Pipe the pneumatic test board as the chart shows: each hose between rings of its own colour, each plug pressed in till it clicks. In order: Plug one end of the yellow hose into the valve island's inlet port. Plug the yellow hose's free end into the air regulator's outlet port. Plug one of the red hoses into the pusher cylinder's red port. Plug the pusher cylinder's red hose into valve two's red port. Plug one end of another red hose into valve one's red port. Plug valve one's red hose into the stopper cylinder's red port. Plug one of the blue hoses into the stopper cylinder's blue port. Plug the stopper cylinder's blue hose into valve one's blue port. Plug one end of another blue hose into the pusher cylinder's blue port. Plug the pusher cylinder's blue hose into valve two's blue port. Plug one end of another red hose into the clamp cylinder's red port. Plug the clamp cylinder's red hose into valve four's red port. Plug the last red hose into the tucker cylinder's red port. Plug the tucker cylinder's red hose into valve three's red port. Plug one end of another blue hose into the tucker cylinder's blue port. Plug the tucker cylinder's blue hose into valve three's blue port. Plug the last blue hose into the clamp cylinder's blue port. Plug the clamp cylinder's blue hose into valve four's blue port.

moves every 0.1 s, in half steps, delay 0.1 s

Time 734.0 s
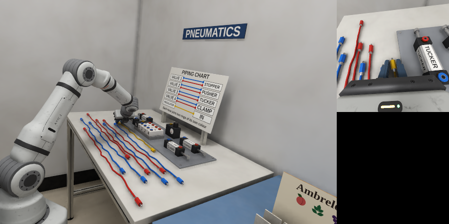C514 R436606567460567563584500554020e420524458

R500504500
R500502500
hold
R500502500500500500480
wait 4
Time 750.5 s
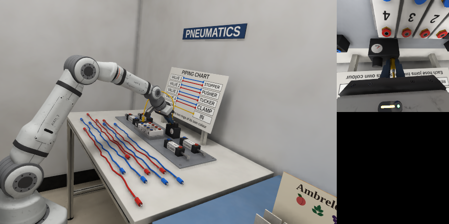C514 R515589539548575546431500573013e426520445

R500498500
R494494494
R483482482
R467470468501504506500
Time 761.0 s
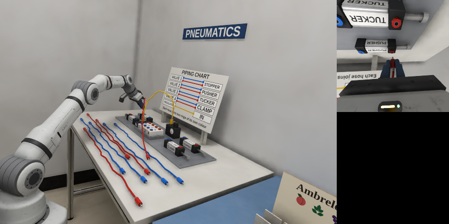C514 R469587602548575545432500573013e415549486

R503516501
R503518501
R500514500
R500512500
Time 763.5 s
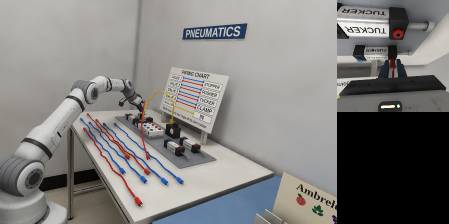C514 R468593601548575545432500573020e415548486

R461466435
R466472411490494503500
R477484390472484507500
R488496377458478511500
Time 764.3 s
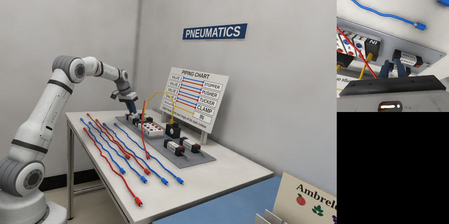C514 R458587558533592522418516554020e410523459

R505500371454476513500
R512498375454476513500
R520498377453476511500
R529500376452476512500
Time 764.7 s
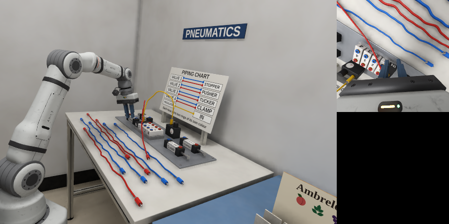C514 R460587531522597496408522532020e410517449

R537498378453476514500
R549498383454476513500
R559498387453476511500
R566498391453476511500
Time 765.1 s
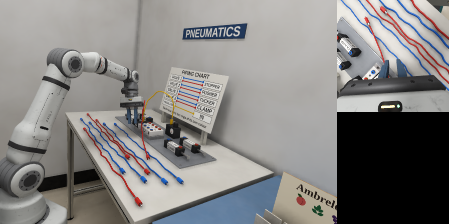C514 R468586505516593467402520507020e413516444

R571498396453476511500
R574498396455476510500
R575504398455476510500
R560520421459480510500
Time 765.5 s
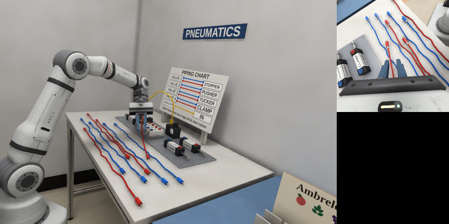C514 R483586482517579441402510485020e418517443

R535540454468484509500
R516548484480488505500
R506542494
R500528500
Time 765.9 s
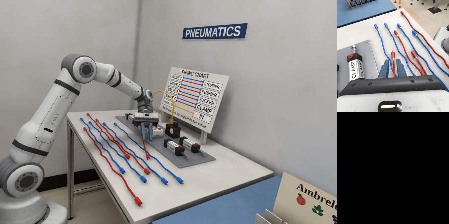C514 R489594473520567429404500473020e423520446

R500512500
hold
hold
hold
R504502486
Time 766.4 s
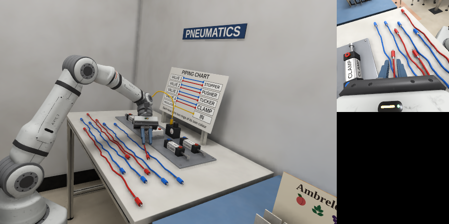C514 R489597473520567429404500473020e424521447

R508506470
R511512456
R512514453497500499500
R510518462
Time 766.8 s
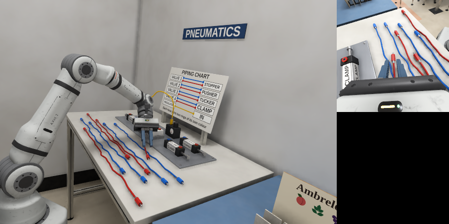C514 R491598467520567429404500473020e424519445

R507520473500500500500
R504520484
R503516489
R499510494
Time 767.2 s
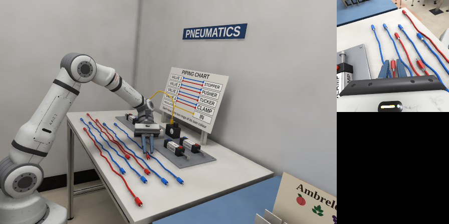C514 R492602461520567428404500473020e425519442

R494504497
R490500499
R492500498
R496502498
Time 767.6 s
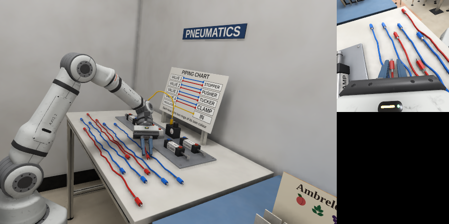C514 R491604460520567428404500473020e424518442

R502506499
R503510501
R503512501
hold
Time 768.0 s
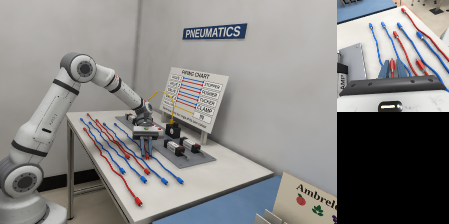C514 R491605460520567428404500473020e425519442

hold
hold
hold
R500500500500500500480
hold
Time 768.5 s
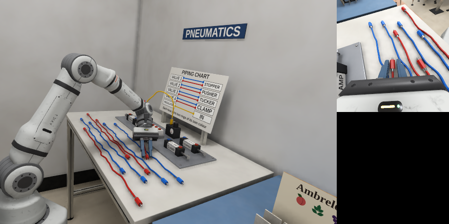C514 R491606460520567428404500473020e425519443

hold
hold
hold
hold
R501486502
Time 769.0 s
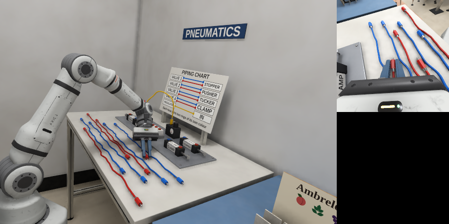C514 R491606460520567428404500473013e425519443

R500464504502500499500
R499444514512506497500
R498430529529514494500
R499424538541518494500
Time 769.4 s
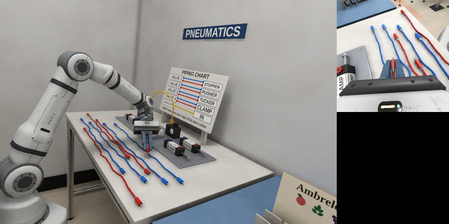C514 R491599461520569430403502475013e423517440

R497422539544520492500
R498424540546520491500
R498422540546520491500
R498422540545520494500
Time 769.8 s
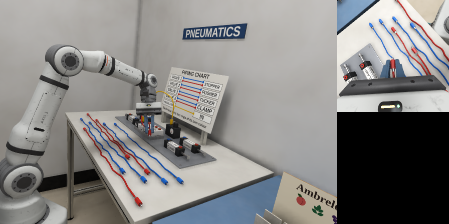C514 R491580471516589457401515494013e417513432

R498422540545520494500
R498424540544520492500
R497422539546520491500
R498422540546520491500
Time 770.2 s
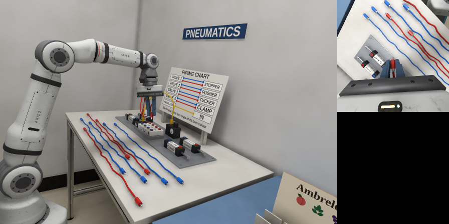C514 R491563480517598486403519515013e413510426

R500422539544520492500
R498424540544518492500
R498422540546518491500
R498422540546520491500
